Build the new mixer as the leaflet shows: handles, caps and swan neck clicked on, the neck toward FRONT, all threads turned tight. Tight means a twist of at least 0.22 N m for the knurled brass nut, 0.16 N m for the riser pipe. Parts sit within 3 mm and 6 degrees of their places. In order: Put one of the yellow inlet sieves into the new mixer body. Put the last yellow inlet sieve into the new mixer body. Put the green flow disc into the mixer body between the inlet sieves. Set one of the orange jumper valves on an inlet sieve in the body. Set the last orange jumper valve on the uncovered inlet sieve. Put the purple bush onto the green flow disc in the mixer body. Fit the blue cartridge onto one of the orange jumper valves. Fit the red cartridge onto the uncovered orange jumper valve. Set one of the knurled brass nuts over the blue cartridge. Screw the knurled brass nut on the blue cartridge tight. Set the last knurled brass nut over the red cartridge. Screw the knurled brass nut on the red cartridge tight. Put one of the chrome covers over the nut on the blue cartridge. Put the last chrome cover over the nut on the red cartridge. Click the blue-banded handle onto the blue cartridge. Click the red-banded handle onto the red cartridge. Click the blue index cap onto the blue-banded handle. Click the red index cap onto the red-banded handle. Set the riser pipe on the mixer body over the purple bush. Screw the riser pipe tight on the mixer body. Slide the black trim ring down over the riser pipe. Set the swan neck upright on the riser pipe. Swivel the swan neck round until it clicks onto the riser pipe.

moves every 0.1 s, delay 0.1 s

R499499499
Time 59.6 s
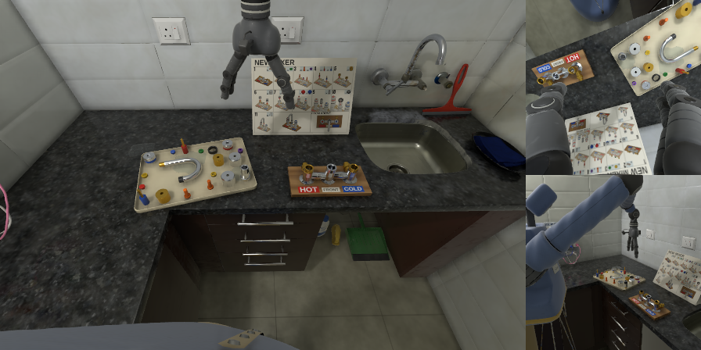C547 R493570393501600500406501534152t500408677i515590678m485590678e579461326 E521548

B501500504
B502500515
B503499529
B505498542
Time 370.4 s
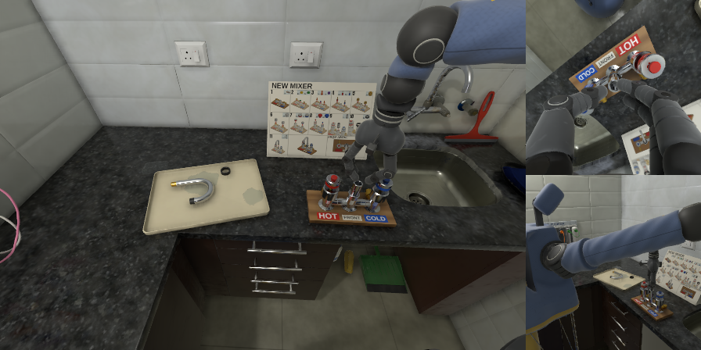C543 R569603370500600500422500563020t500478675i515515675m485528679e661496319 E494544

R484471504500496500500t500488501i500516502m500505499e486474501
R474486508500495500500t500488501i500516502
R464501515500493499500
R455511519500491500500i500506501
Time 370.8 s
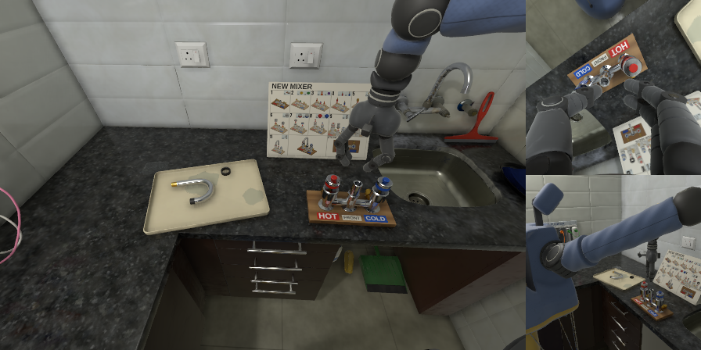C543 R559597374501600500418500557041t500467676i515530677m485532678e651487325 E494544

R447516521500489500500t500498500e457493541
R445517521500488500500e452495542
R443516521501488501500e451501541
R443517522501488501500e452504539
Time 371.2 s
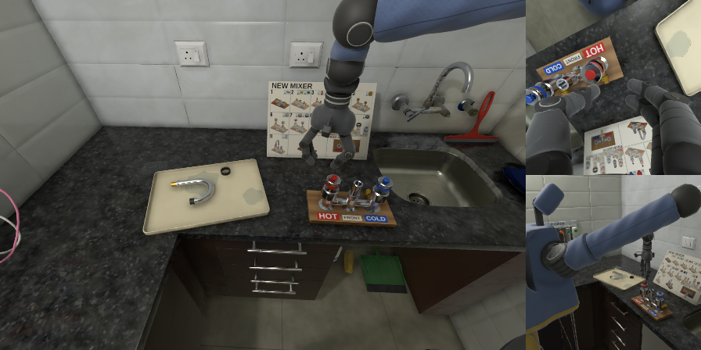C543 R536604383501600499409501542045t500465676i515532678m485533678e629483343 E494544

R443517522501488501500e449506537
R443517522501488501500e449508534
R443517522501488501500e449509531
R444517522501488501500e448511529
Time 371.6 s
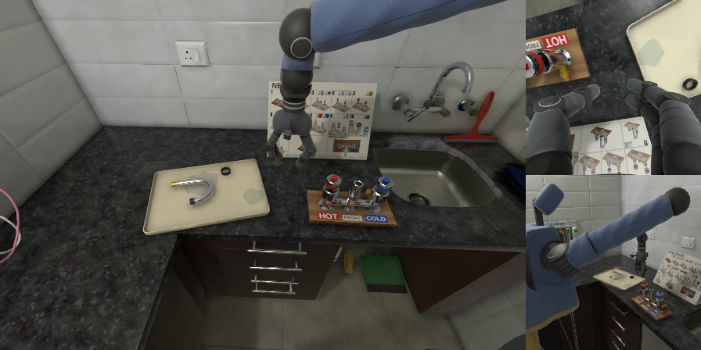C543 R515611391501600499404502527045t500465676i515533678m485533678e611484355 E494544

R443518522501488501500e447512526
R443517523501488501500e446514524
R443517523501488501500e445515521
R444517523501488501500e445515518
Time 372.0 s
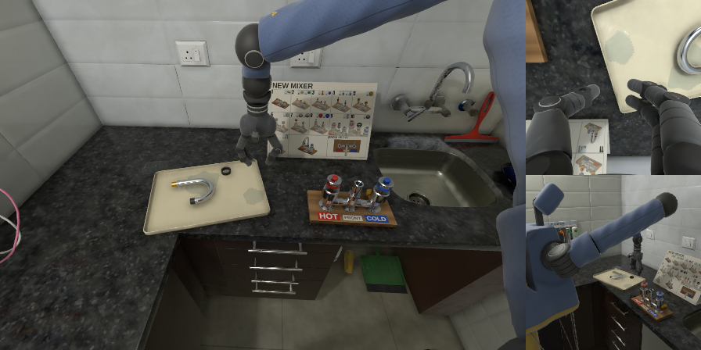C543 R490619401501600499400501510045t500465676i515533678m485533678e586488366 E494544

R445517522501488501500e445516515
R448516521501489501500e447517513
R458517517501491501500e457517510
R469517513502493501500
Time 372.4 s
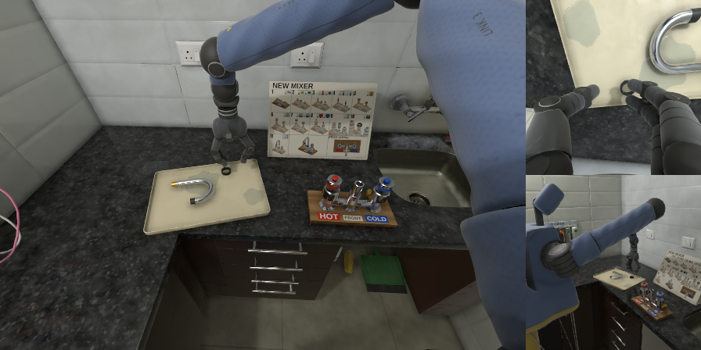C543 R466629411501600499400501492045t500465676i515533678m485533678e557496373 E494544

R482516507502496501500
R493514503
R499509501
R500505499
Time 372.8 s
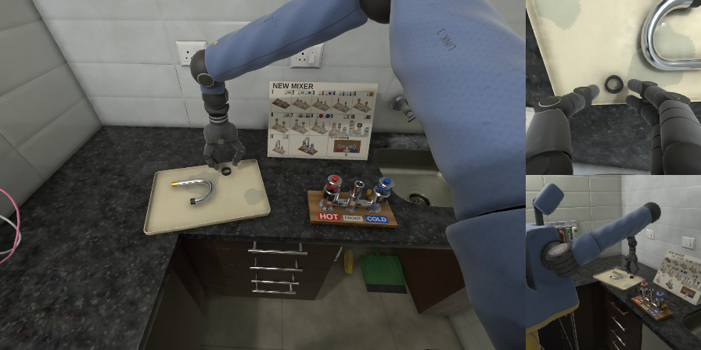C543 R461635413500600500401500488045t500465676i515533678m485533678e552501374 E494544

hold
hold
R499499499500499500500
hold
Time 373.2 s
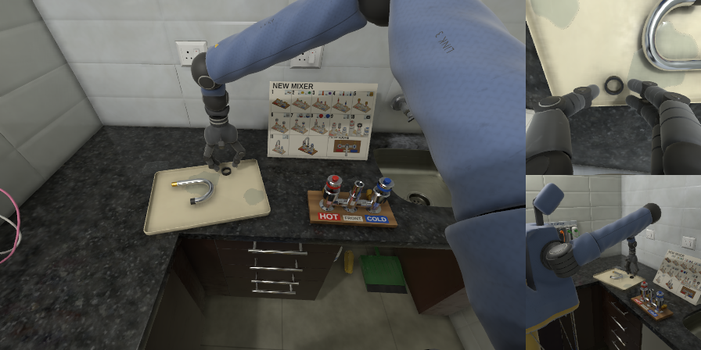C543 R461635413500600500401500487045t500465676i515533678m485533678e552501375 E494544

hold
hold
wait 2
R500505500
R500511500
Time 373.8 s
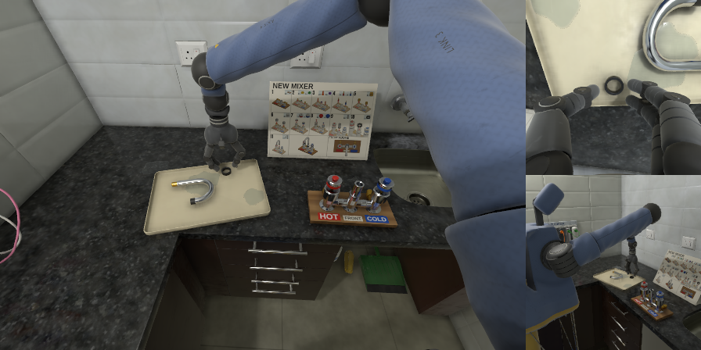C543 R461636413500600500401500487045t500465676i515533678m485533678e552502375 E494544

R499513500
R499511500
R499506498
R499501498
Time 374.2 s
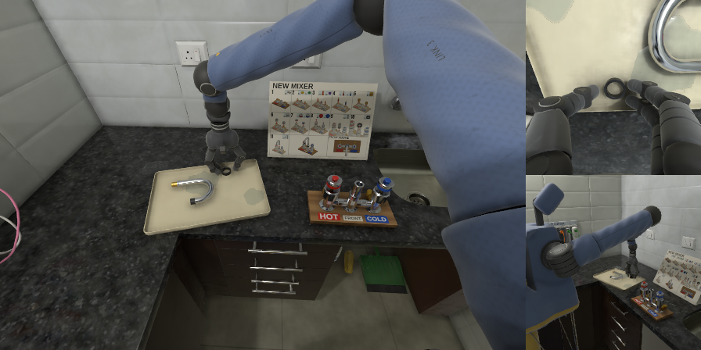C543 R461642414500600500401500487045t500465676i515533678m485533678e551505376 E494544

hold
Rt500504500i500496500m500496500
Rm500495500
Rt500504500i500495500
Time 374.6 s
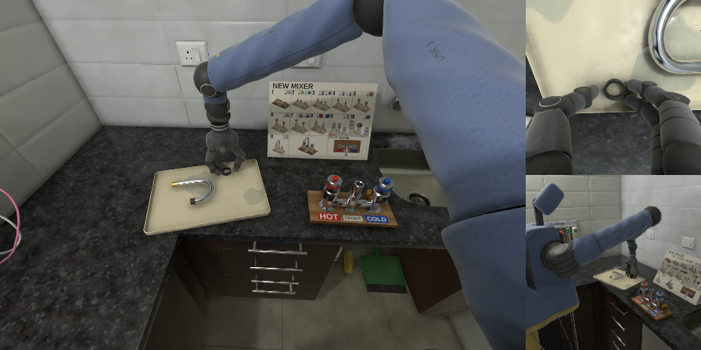C543 R461641414500600500401500487040t500468676i515530678m485530678e551505376 E494544

Rt500504500i500496500m500495500
Rt500504500i500496500m500496500
Rt500504500i500496500m500496500
Rt500504500i500496500m500496500
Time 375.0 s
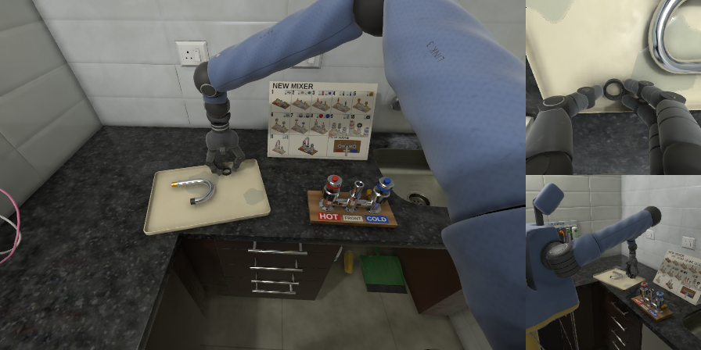C543 R461641414500600500401500487032t500472676i515526678m485526678e551505376 E494544

Rt500500501i500500501m500499500
Rt500503499i500498499m500498499
Rt500507497i500495498m500496498
Rt500509497i500494498m500494498
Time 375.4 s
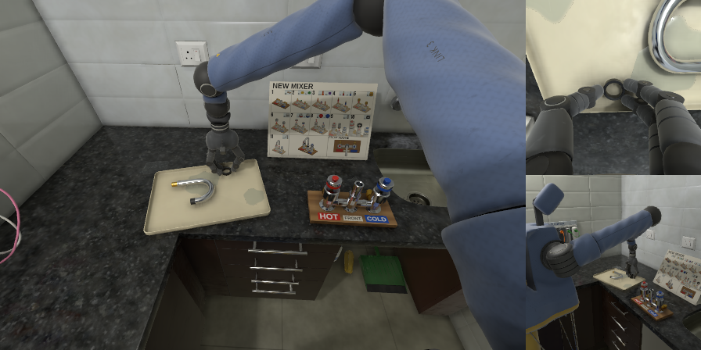C543 R461641414500600500401500487030t500472677i515525678m485525678e551505376 E494544

hold
Ri500494499m500493499
hold
Ri500493498
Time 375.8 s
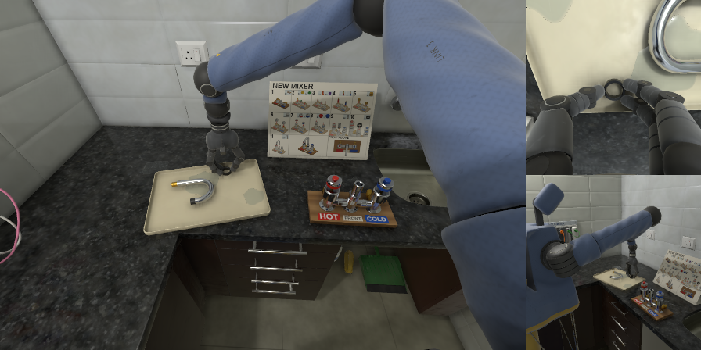C543 R461641414500600500401500487028t500474676i515525678m485524678e551505376 E494544

R500498499t500508498
R500494499500501500500
R502488497
R511482493500504499500e511488496
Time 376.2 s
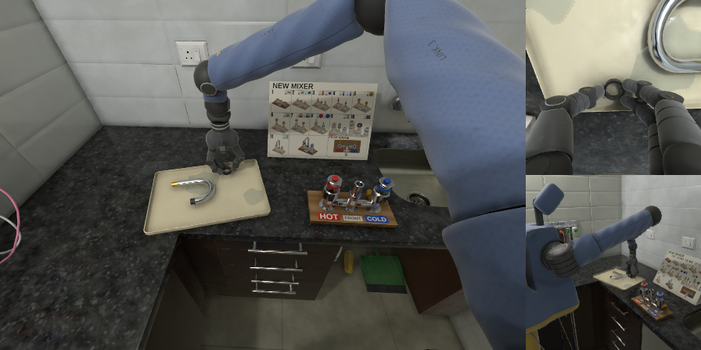C543 R461640414500600500401500488028t500473676i515524678m485524678e552505376 E494544

R523478489500507499500e523484494
R536476484500511500500e540486493
R547477479500515500500e551489492
R553477477500516500500e557487488
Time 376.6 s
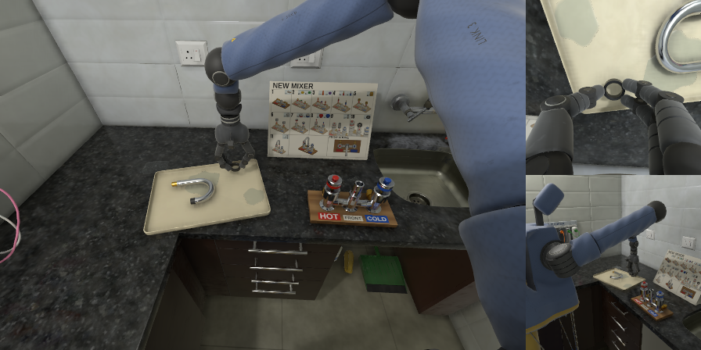C543 R474631408500600500400500501028t500473676i515524678m485524678e563498373 E494544

R554476475499517500500
R555475475499517499500
R555475475499517499500e558490479
R555475475499517499500e557489475
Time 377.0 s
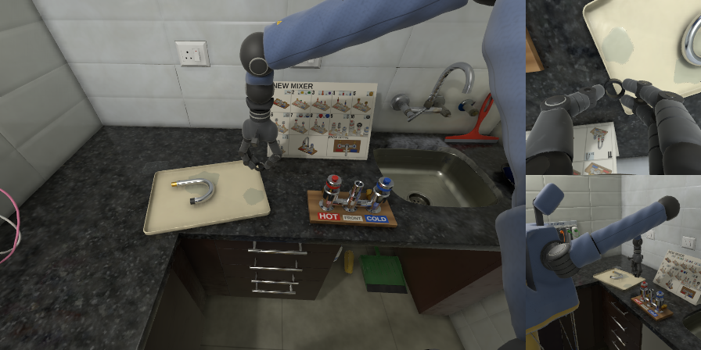C543 R500620397500600501404499529028t500473676i515524678m485524678e595491364 E494544

R556475475499517499500e557491472
R556475475499518499500e557493469
R556475475499518499500e556494466
R555475475499517499500e555497464
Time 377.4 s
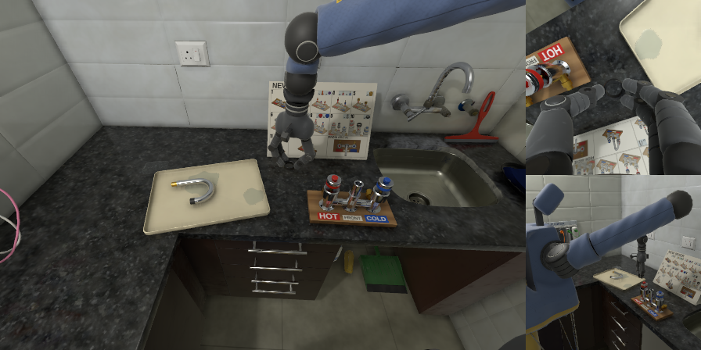C543 R522611388500600501413499550028t500473676i515524678m485524678e614487355 E494544

R555475475499517499500e554499461
R556475475499517499500e553501458
R555475475499517499500e551504456
R552476477499516499500e547506456
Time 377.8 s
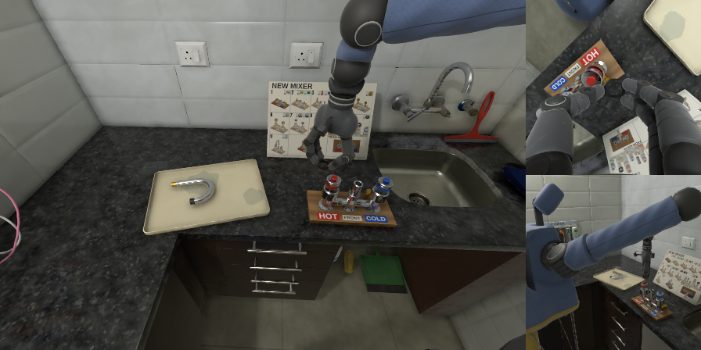C543 R549599377499600501431499572028t500473676i515524678m485524678e645487332 E494544

R547480478499515499500e540507459
R539489483499513499500e528499464
R529499487499509498500e520498473
R517513492499505498500e511507490
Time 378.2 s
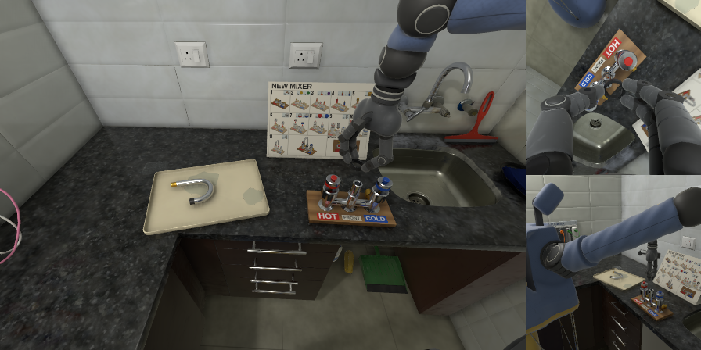C543 R566595371499600501445499584028t500473676i515524678m485524678e658488317 E494544

R508525496499503499500e507514501
R503524498
R500517498
R499508498
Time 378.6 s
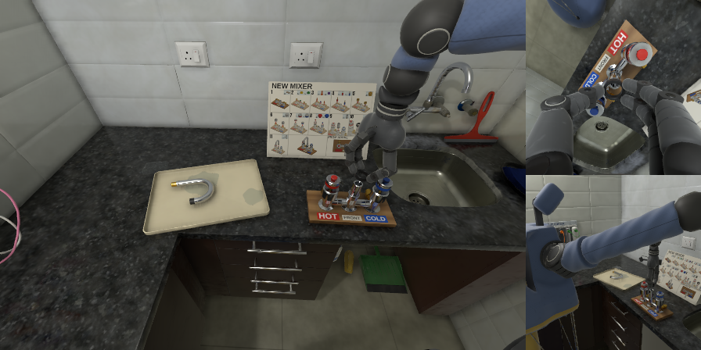C543 R569605369500600500448500585028t500473676i515524678m485524678e659492318 E494544

R499504498
R499501499
hold
hold
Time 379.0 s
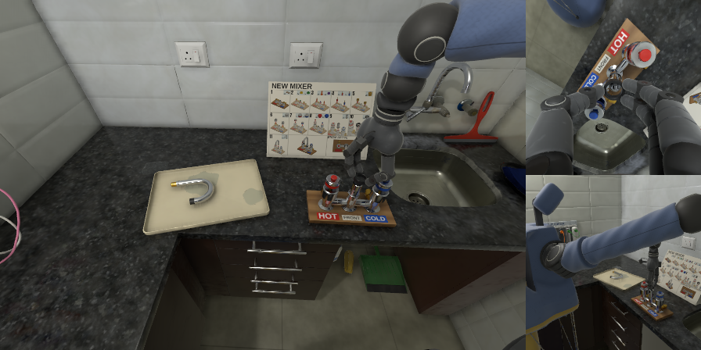C543 R569606369500600500448500585028t500473676i515524678m485524678e660493319 E494544

hold
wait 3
R499503500
R499507501
R499509500
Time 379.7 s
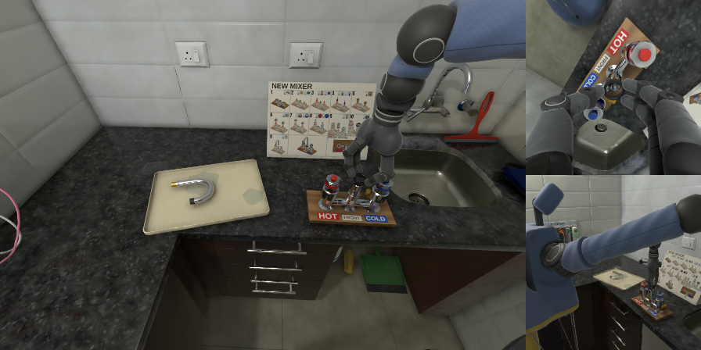C543 R569608370500600500448500585028t500473676i515524678m485524678e659494320 E494544

R499508499
R499506499
R499504499501500500500
R499502499
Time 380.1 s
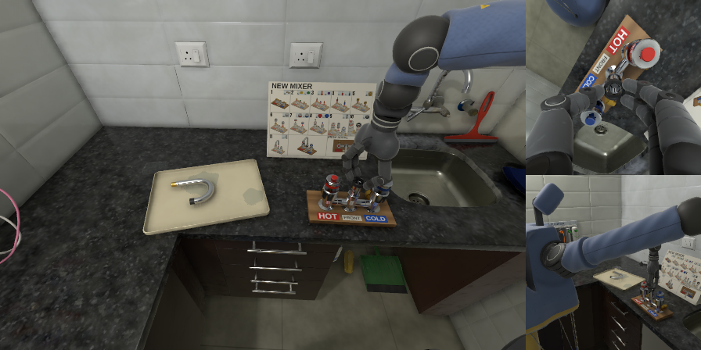C543 R569611370500600500448500585028t500473676i515524678m485524678e660496321 E494544

Ri500495499m500493498
hold
hold
R499503499e500501500
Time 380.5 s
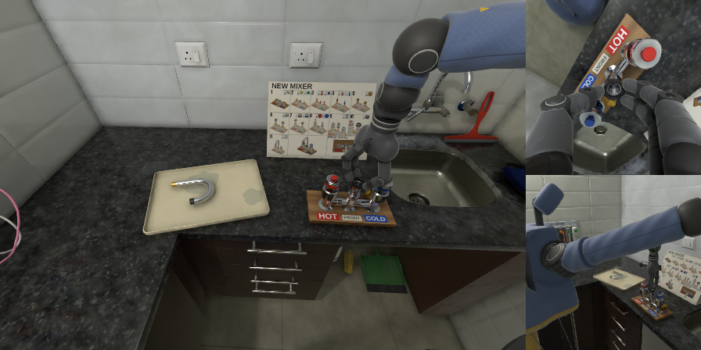C543 R569612370500600500448500585028t500474676i515524678m485524678e660496321 E494544

R499509499
R499514499
R499516499
R499514498
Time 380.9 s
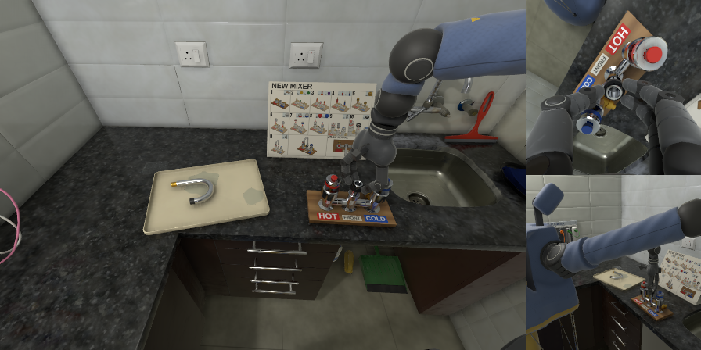C543 R569618370500600500448500585028t500474676i515524678m485524678e659498323 E494544

R499511498t500506498i500496499m500495498
R499506499t500502500i500499500m500498500
Rt500499500i500501500m500501500
Rt500498500i500502500m500502500
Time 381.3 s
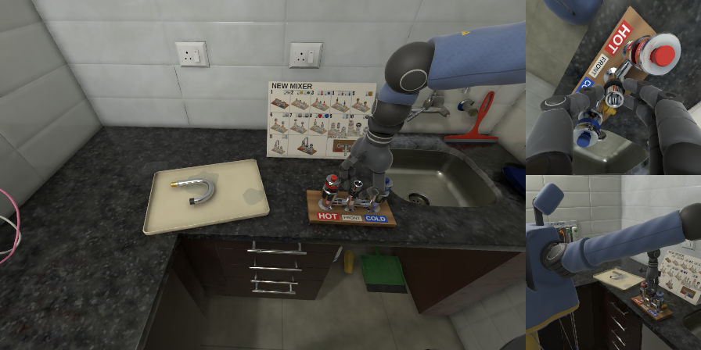C543 R569621370500600500448500585030t500473677i515525678m485525678e659500324 E494544

Rt500497500i500504500m500503500
Rt500496500i500505500m500504500
Rt500495500i500506500m500507500
hold
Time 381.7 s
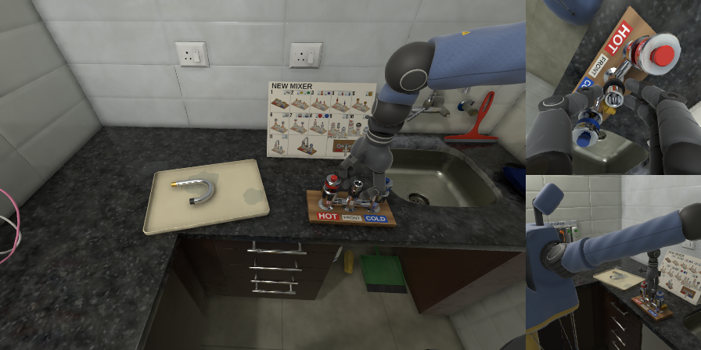C543 R569621370500600500448500585038t500468677i515530678m485529678e659500324 E494544

hold
Rm500501500
R499497498
R499493498
